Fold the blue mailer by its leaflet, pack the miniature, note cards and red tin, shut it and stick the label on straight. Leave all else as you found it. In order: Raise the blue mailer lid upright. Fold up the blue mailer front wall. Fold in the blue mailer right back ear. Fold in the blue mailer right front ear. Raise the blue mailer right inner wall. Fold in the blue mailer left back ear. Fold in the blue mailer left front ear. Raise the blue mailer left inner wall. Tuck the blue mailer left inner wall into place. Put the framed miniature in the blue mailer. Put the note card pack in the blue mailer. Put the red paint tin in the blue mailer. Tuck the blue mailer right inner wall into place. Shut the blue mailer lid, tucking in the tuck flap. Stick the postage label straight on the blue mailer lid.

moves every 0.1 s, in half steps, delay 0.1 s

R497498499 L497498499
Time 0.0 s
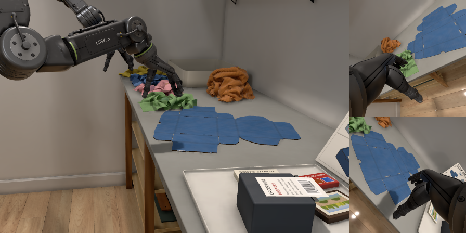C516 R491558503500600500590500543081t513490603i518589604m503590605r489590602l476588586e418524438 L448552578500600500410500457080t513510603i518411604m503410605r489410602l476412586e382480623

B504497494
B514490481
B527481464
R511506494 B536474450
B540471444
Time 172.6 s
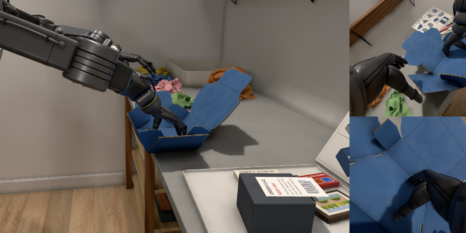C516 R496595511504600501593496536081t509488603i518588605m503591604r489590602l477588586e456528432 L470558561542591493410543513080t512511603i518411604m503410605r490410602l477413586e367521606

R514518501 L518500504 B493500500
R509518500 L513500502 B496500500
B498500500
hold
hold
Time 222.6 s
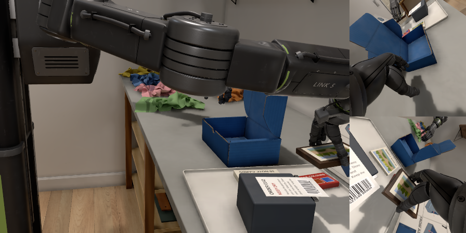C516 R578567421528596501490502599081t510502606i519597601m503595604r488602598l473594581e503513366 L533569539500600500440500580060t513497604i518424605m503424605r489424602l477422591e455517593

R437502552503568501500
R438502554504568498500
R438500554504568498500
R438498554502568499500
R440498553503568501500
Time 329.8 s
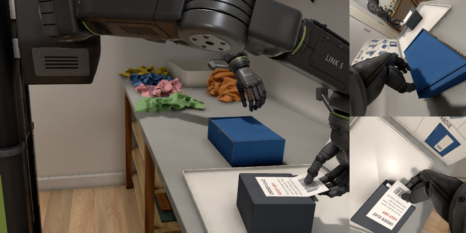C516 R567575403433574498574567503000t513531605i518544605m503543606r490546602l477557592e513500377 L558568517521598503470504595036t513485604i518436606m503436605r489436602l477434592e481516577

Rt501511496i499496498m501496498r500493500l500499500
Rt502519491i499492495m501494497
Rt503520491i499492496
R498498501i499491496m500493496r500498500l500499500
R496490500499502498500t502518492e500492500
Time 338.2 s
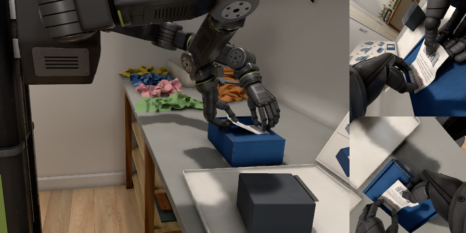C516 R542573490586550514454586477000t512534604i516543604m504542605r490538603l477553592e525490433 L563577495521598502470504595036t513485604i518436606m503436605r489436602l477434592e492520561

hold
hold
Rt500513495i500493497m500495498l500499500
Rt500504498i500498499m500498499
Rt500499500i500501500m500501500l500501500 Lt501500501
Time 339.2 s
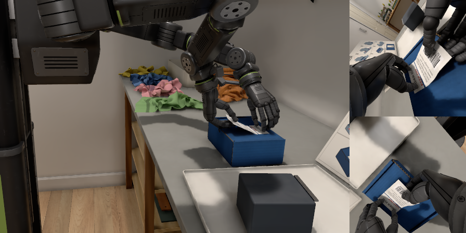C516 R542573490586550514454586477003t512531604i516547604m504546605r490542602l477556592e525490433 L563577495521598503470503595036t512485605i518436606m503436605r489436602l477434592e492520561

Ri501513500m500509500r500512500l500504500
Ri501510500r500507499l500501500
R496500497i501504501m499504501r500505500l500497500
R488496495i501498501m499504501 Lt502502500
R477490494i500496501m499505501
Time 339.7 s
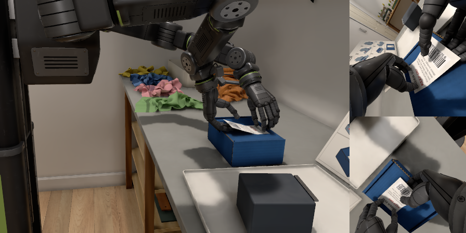C516 R542573490586550514454586477021t512523604i518559605m503554605r490555602l477559592e525490433 L563577495521598503470503595036t512485605i518436606m503436605r489436602l477434592e492520561

R456486490 L498510501
R432478480502502504500i500498500m500502499 L496510500
R424460448509514516500i500499499m500500499e500468450 L480512497t499502500
R431442414516530530500i501499499m501499499e499458396 L467512493
R462436391516544539500m501498500e492462359 L454510491t501503500
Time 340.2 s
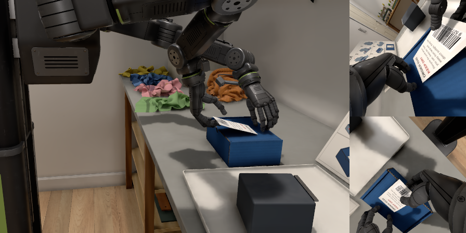C516 R529567482582556510446583485021t512523604i518555605m503557605r490556602l477558592e525484425 L561577494521598503470504595035t510484604i517436605m503436605r489436602l477434592e491519562

R491440382514550543500e480472340 L446510488
R520446378509554543500m500499500 L441508488t504502501
R534452386506554540500 L441508487t505501501
R528468421504540528500 L444508489t506501501
R515484460i499500500 L449508489t507500500
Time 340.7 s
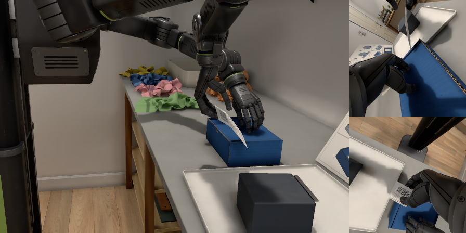C516 R531556457562578488424563516020t512523604i518555605m504555605r490556602l477558592e518481393 L549577492522598503470504595038t509487604i517436605m503436605r489436602l477434592e488518568

L451508493t508499500i501501500
L453504493
L463488495t508499501
L477470494e499480507
L489468497t503500500
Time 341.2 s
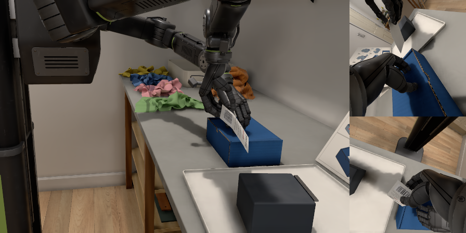C516 R532556455560579486423562518020t512523604i517555605m504555605r490556602l477558592e518481391 L541576490521598503470504595036t517486605i518437605m503436605r489436602l477434592e485518571

Lt497499500i499500500
Lt495500500
Lt496500500
Ri501500501
hold
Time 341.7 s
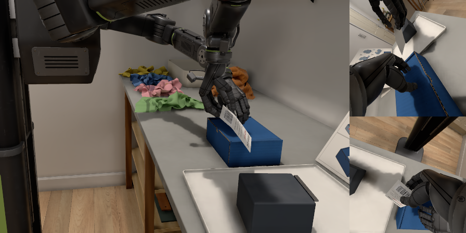C516 R532556455560579486423562518020t512523604i517556605m504555605r490556602l477558592e518481391 L541573490521598503470504595036t513485605i517437605m503436605r489436602l477434592e485516572

hold
R498500501
hold
hold
hold
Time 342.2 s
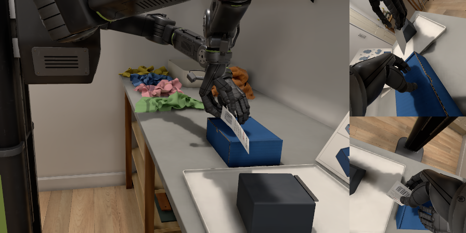C516 R532556455560579486423562518020t512523604i518555606m504555605r490556602l477558592e518481391 L541573490521598503470504595036t513485605i517437605m503436605r489436602l477434592e485516572

Ri499500499
hold
hold
Ri500501500
hold
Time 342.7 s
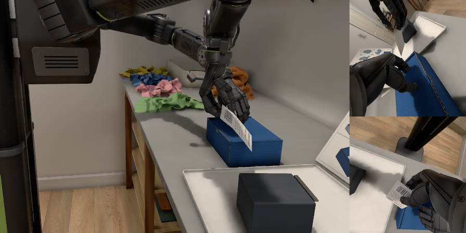C516 R532556455560579486423562518020t512523604i517555605m504555605r490556602l477558592e518481391 L541573490521598503470504595036t513485605i517437605m503436605r489436602l477434592e485516572

hold
hold
hold
hold
hold
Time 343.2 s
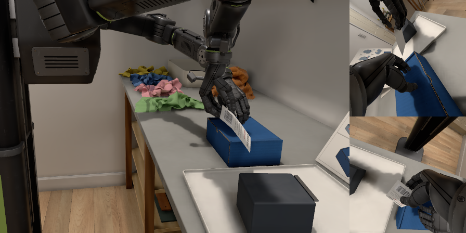C516 R532556455560579486423562518020t512523604i517556605m504555605r490556602l477558592e518481391 L541573490521598503470504595036t513485605i517437605m503436605r489436602l477434592e485516572

hold
Rt500502500m500496500r500496500l500496500
Rt500503500m500495500r500494500l500494500
Rt500503500
Rt500503500m500495500r500494500l500494500
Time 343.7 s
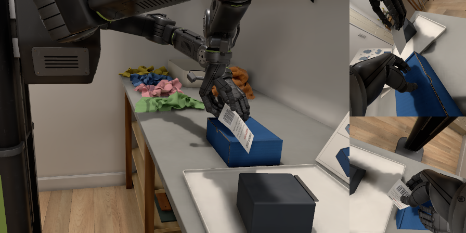C516 R532556455560579486423562518016t513525604i517556605m504551605r490551602l476553592e518481391 L541573490521598503470504595036t513485605i517437605m503436605r489436602l477434592e485516572

Rt500503500m500495500r500494500l500494500
Rm500495500r500494500l500494500
Rt500503501m500495500r500494500l501494500
Rt500503500m500495500
Rt500504500
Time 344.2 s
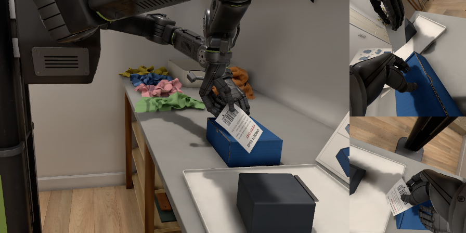C516 R532556455560579486423562518008t513529605i517556605m504544606r490543603l477544592e518481391 L541573490521598503470504595036t513485605i517437605m503436605r489436602l477434592e485516572

Rt500505500
hold
Rt500504500
Rt500502499i500499500m500499499r500502500l500502500
Rt501507497i500496499m500497499
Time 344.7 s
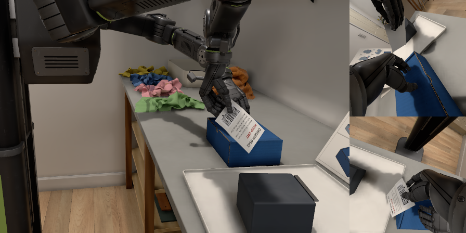C516 R532556455560579486423562518002t513535604i517556605m504542605r490542603l477544592e518481391 L541573490521598503470504595036t513485605i517437605m503436605r489436602l477434592e485516572

Rt501508497i500495499
Rt501509497i500495499m500497499
R499492512498494496500t500509496i500496499m500496497 L500496509500502500500
R509474545497478486500t500509496i500496499m501495497 L514486534
R519462581497464477500t500509496i500495499m501493497r500499500l500499500e517470577 L530476564500502500500
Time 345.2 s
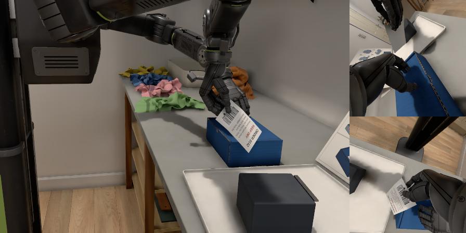C516 R532554458563577488424564514000t514538603i517553605m503542605r490544603l477545592e519480394 L541573492521598503471504596036t513485605i517437605m503436605r489436602l477434592e485515573

R530474611498458479500e522480600 L544474585500502500500
R537496623500458484500t499510496m500493497e524498608 L555478598500502500500
R541512626501460488500t499512495i500494498m500493496 L566486601
R539522615499462485500t499514493i500493497 L565490592
R532540580488468477500m501492495 L543496559
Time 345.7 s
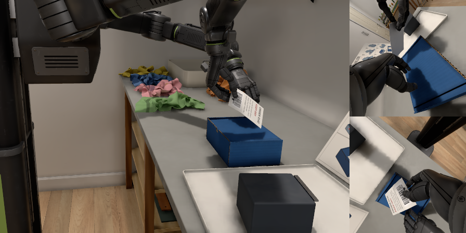C516 R541553484573568508432573491000t514539603i518551604m503541605r490543603l477544592e524479417 L554569512520598502472504596036t513485605i517437605m503436605r489436602l477434592e481514577

R519558544482474467500t499515493r500499500
R503568514487484464500t499514494 L500498504
R489568501498492467500e501526547
R482562496504498478500
R480554493502500487500
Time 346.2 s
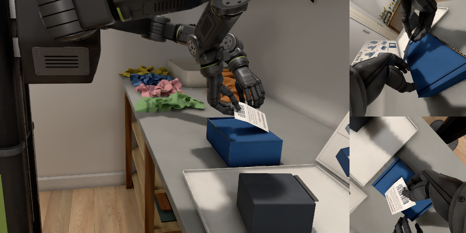C516 R543566491585550513453585478000t516539603i518551604m506541605r490542603l477544592e524485432 L556568516521598502472504596036t513485605i517437605m503436605r489436602l477434592e481515577

R483546493501500497500t497513494i499494498m498491495
R486536494t496508497i499497500m498492496
R489522497
R494508497501500502500i500496499
Ri500495498m499493496
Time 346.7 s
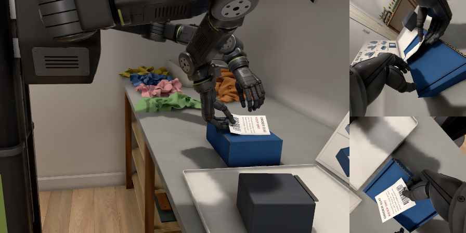C516 R541574490586549513454586478000t515538604i517552605m505541605r490542603l477544592e525489434 L557568516521598502472504596036t513485605i517437605m503436605r489436602l477434592e481515577

hold
hold
hold
hold
L501498497
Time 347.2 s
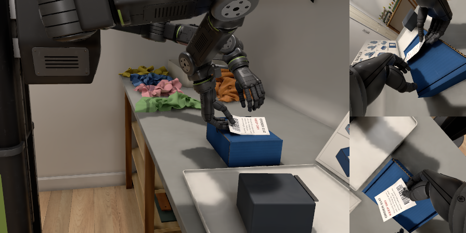C516 R541574490586550513453586478000t514538604i517552604m503541606r490542603l477544592e525489433 L557568516520598502472504596036t513485605i517437605m503436605r489436602l477434592e481515577

R498498496
hold
Rt496508496i500497499m501492495
hold
hold
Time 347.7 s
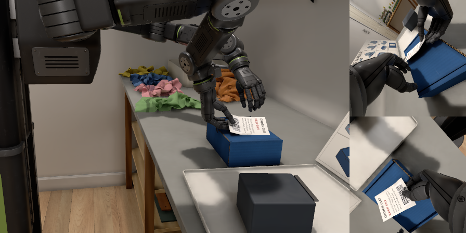C516 R541573490586550513453586478000t515538603i517552605m506540605r490542603l477544592e525489433 L557568516520598502472504596036t513485605i517437605m503436605r489436602l477434592e481515576

Ri500496500m498495497r500504500l500501500
Ri501496500m500505501l500504500
Rm500504500r501504500
Ri501496500m501504500r500504500l500504500
Rm502505500r500504500l501504500
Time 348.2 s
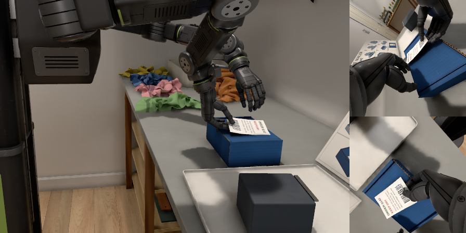C516 R541573490586550513453586478000t514540602i519552606m506546606r490547603l477548592e525489433 L557568516520598502472504596036t513485605i517437605m503436605r489436602l477434592e481515576

Rm502506501r500504500l501504500
Ri500496499m503505502r500504500l501504500
hold
hold
R496500500500498500500m498493499r500502500l499504500 L506500456
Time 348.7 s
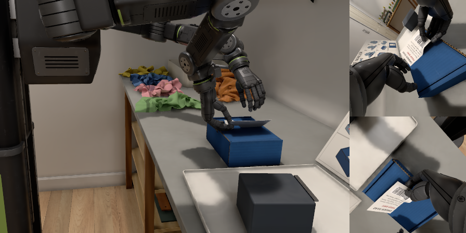C516 R541573490586550513453586478000t510544601i519549606m509554609r490552602l478553592e525489433 L557568516520598502472504596036t513485605i517437605m503436605r489436602l477434592e481515576

R494500501i500498500m498493498 L514502413503500501500
R494500501500496500500t501502499i500497500l499504500 L521504379e563498423
R494498501500496500500m499497499l499503500 L522506381504500500500e559494420
R496498500500496500500 L514512417
L505522459
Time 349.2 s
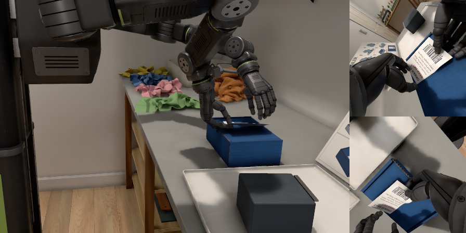C516 R540574490585550515454586477000t509542601i520549606m507551609r490553603l477558592e525489434 L561570495519598504472501596036t513485605i517437605m503436605r489436602l477434592e492514563

L499524489
L497524499
L496516500
L497508499
hold
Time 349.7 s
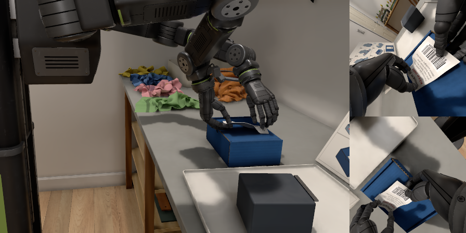C516 R540573490585550515454586477000t509542601i520549606m507551609r490553603l477559592e525489433 L561575494520598504472501596036t513485605i517437605m503436605r489436602l477434592e492517561

hold
hold
R497498499504500500500t501502500i500499500m500499500 L497492499
R497498499510502501500t500501500i500499500m500499500e505510479 L497488499
R499496498513502502500t500499500i500501500m500501500r500501500l500501500e507520471 L499484498
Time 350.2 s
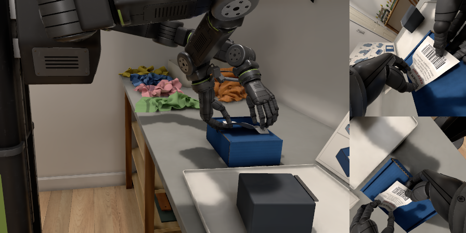C516 R540573491585550516454586479000t509542602i520549607m507552609r490553603l477559592e525489432 L561574494520598504472502596036t513485605i517437605m503436605r489436602l477434592e492516562

R498496496513502502500t500498500i500502500m500502500r500502500l500502500 L499484498
R498496496513502502500t500497500i500503500m500503500r500503500l500503500e505518472 L499488498
R498498496511502503500t500496500i500503499m501503499r500504500l500504500
R499498498510502501500t501492501i499503499m499504498r500504500l500504500
R499498498507502501500t502490502m498502497r500501500l500501500 L497498499
